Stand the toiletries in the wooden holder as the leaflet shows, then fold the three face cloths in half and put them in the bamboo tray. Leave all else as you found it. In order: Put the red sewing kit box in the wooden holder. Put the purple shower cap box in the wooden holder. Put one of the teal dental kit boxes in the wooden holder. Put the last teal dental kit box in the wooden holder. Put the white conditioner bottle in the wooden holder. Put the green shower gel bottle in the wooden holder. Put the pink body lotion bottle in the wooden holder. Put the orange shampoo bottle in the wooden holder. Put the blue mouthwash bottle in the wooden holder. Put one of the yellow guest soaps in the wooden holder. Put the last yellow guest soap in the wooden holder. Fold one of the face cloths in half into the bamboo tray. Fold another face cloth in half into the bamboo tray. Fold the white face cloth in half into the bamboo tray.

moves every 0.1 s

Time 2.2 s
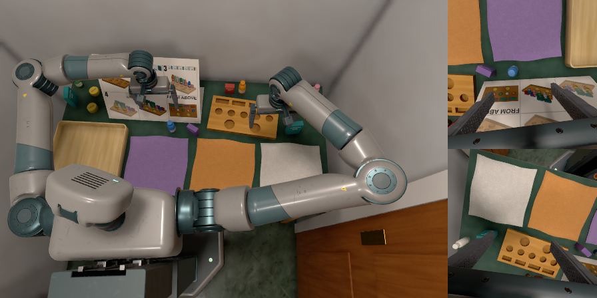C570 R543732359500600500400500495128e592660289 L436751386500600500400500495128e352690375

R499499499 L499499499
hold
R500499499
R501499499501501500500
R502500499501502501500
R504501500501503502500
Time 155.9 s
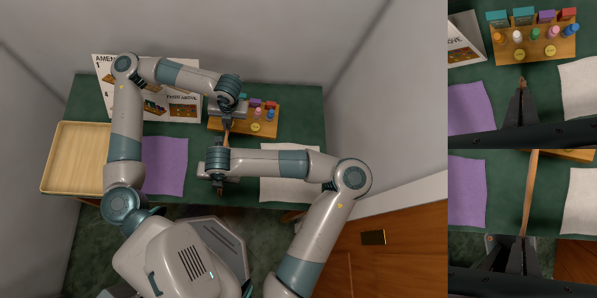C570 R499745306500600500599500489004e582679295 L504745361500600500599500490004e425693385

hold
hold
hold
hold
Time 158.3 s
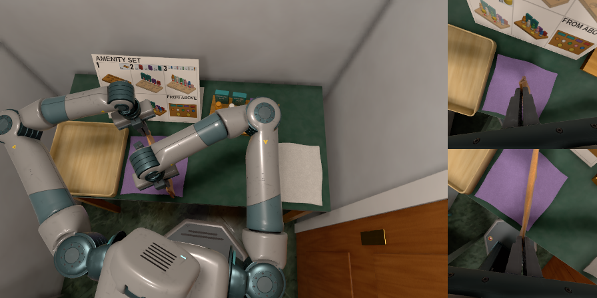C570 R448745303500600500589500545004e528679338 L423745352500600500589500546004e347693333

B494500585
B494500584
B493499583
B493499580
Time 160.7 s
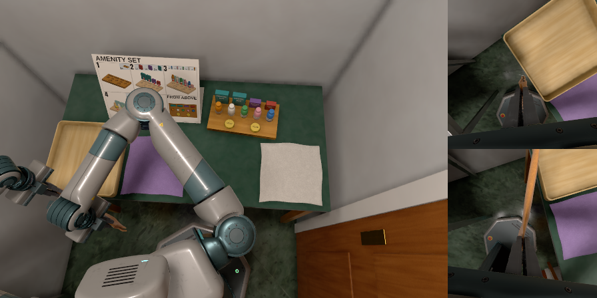C570 R406745270500600500546500589004e446679344 L357745296500600500546500589004e306693230

hold
hold
hold
hold
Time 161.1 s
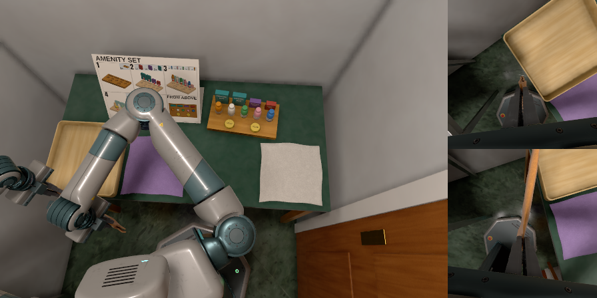C570 R406745270500600500546500589004e446679344 L357745296500600500546500589004e306693230

hold
hold
hold
hold
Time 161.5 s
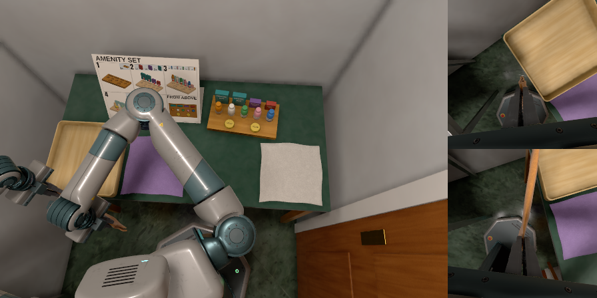C570 R406745270500600500546500589004e446679344 L357745296500600500546500589004e306693230

hold
hold
hold
hold
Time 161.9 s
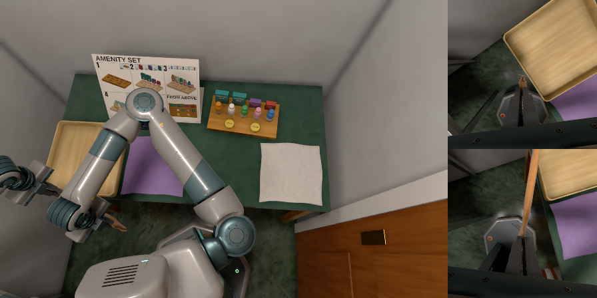C570 R406745270500600500546500589004e446679344 L357745296500600500546500589004e306693230

hold
hold
hold
hold
hold
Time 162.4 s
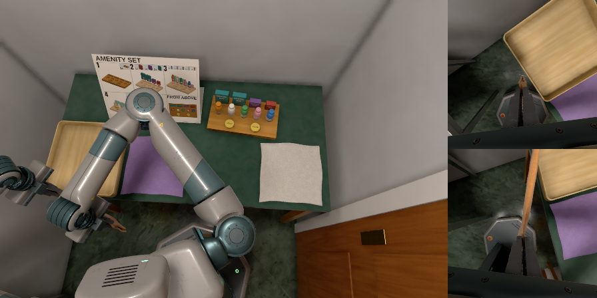C570 R406745270500600500546500589004e446679344 L357745296500600500546500589004e306693230

R500499504500499500500 L498499502500499500500
R497499509500497500500 L495499505500497500500
R494499517500496500500 L490498509500495500500
R491499522500494500500 L487498512500494501500
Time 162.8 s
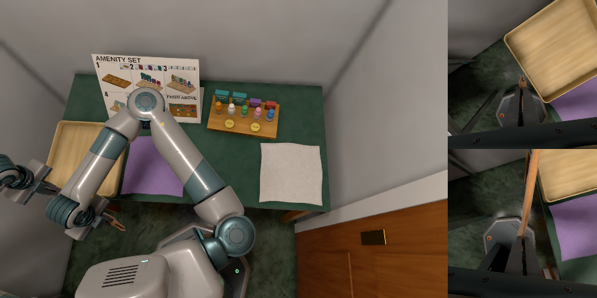C570 R405745273500600500544500590004e448680345 L355745297500600499544500590004e306693230

R489499529500492500500 L482498516501493501500
R486499535500491500500 L479498519501491501500
R483499541500489500500 L475498523501489501500
R480498546500488501500 L472498525500488501500
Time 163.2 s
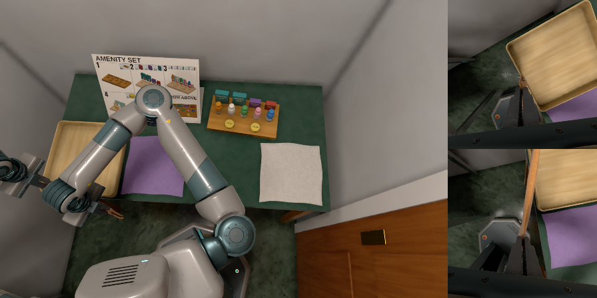C570 R400745283501600500536500593004e452683349 L349745303500600500536500593004e306693231

R478498550500487501500 L470498527500487501500
R477498552501487501500 L470498527501487501500
R477498553501487500500 L471498528501487501500
R478499553501488500500 L472498529501488501500
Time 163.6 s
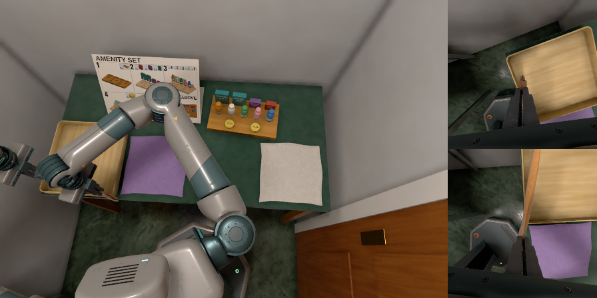C570 R392745299500600499522501598004e457685353 L339745311500600500522500597004e307693235

R480499553501489501500 L475498532501488501500
R482499554501490501500 L478499535501489501500
R485499554501491501500 L482499537501491501500
R488499554501492501500 L486499539501493501500
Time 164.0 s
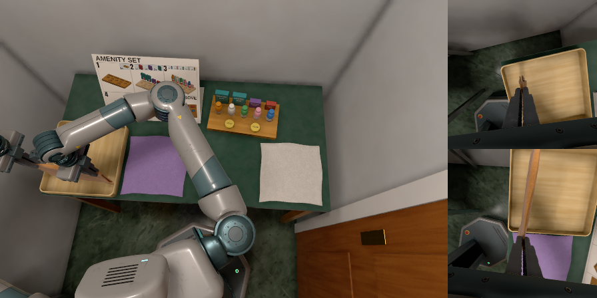C570 R386745316500600500511500599004e460687355 L331745322500600500511500599004e310693241

R491500553501494500500 L489499541501494501500
R494500553500495500500 L492499543500495501500
R497500552 L496500545
R500501551 L499500547501498501500
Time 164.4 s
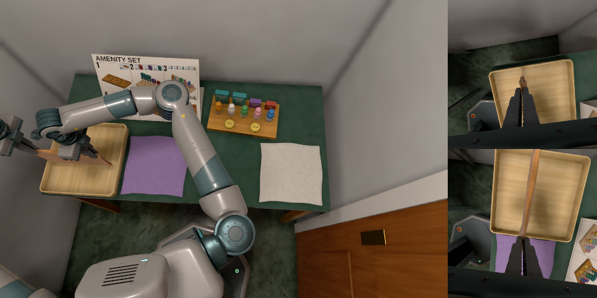C570 R383745333501600499505501600004e463688357 L327745336500600499505501600004e316692253

R502501550501499501500 L502501548
R503501549 L503500548501499501500
R504500548 L504501547
R504501546 L504501546
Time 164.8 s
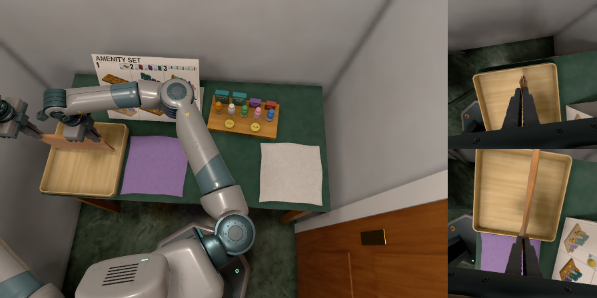C570 R383745349500600499504501600004e467689358 L328745351500600499504501600004e326691267

R504503541 L503503541
R503506536 L503506536
R503510528 L502510528
R502514521 L502513520
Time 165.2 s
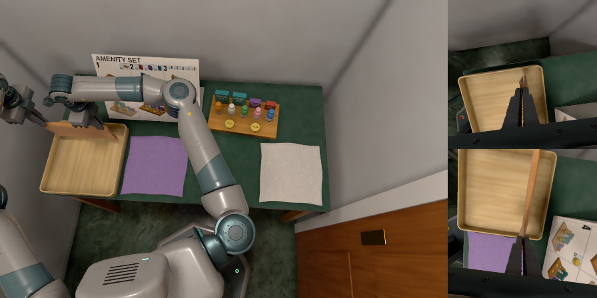C570 R383747361500600499504501600004e468690359 L328747364500600499504501600004e338691280

R502518513 L501517512
R501521507 L501520506
R501522501 L501523501
R501522497501500500500 L501523497502500500500
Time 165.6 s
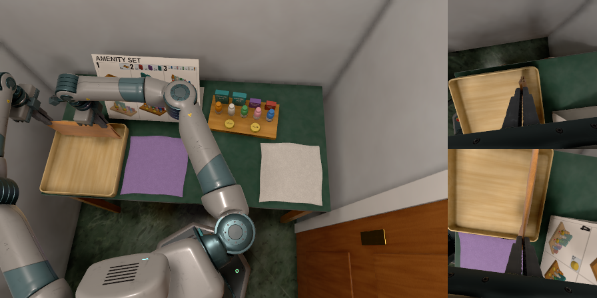C570 R383754365500600500504500600004e468694359 L328754367499600500504500600004e342694283

R501520493503500500500 L500520492503500500500
R500518488504499500500 L500518487504499500500
R500514484505499500500 L500514484505499499500
R500511481505499499500 L500511481506499499500
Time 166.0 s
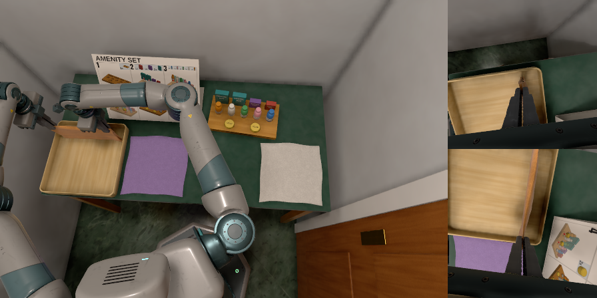C570 R383760362500600503504497600004e469697360 L328760365499600503504497600004e335698277

R500509480506500499500 L500509480506500499500
R500508479506500499500 L500508479506500499500
R500508480507500500500 L500507479506500499500
R501508481506500500500 L500507480507500499500
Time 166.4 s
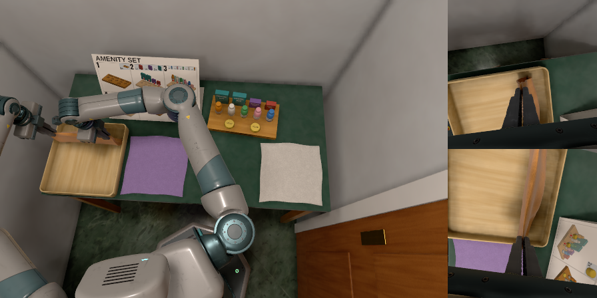C570 R383763356501599510504490599004e467697359 L328763359499600510504490599004e325702266

R501507483507500500500 L500507482507500499500
R500507484506500500500 L500507484507500499500
R500507485507500500500 L500506485507500500500
R501507486506500499500 L501507486507500500500e485507476
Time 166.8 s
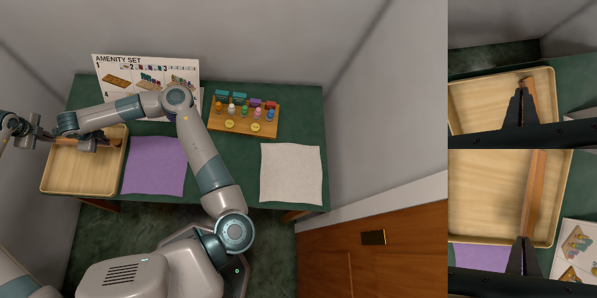C570 R383766351500599517504483598004e466698358 L327766353500598518504482598004e318705257

R501507487507500499500 L501507487506500500500
R501507488507500499500 L501507487506500499500
R501507488507500500500 L501507487507500499500
R501507488507500500500 L500507487507500499500
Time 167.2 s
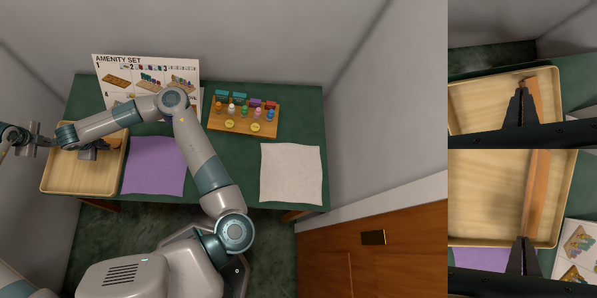C570 R383769347501597524504475597004e463698357 L327769349500597524504476597004e314707249

R501507487507500500500 L500507488507500500500
R501507488507500499500 L501506488507500500500
R501507489507500499500 L501506489507500500500
R501507489506500500500 L501507489507500499500
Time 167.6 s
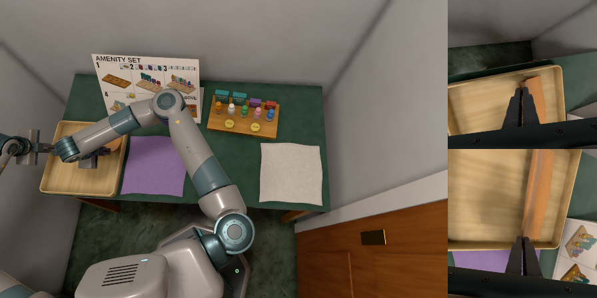C570 R382771343502595532504468595004e459699355 L327771346500595532504468595004e310710241

R501507489507500500500 L501507489507500499500
R501507489507500500500 L500507489507500500500
R501507490507500500500 L501507490507500500500
R501507490507500499500 L500507490507500500500
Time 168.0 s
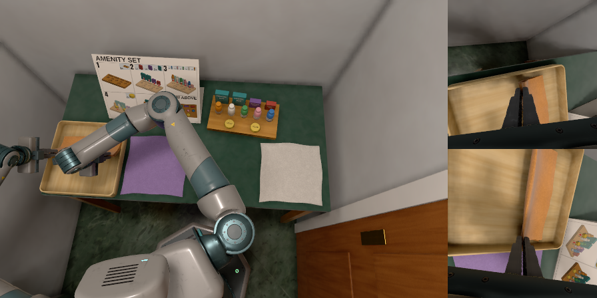C570 R382774340501592539504461592004e456699353 L327774342501592538504462592004e307713233

R501508490507500499500 L501506490507500500500
R501507490507500499500 L501507490507500500500
R501507490507500500500 L501507490507500500500
R501507490507500500500 L500507490507500499500
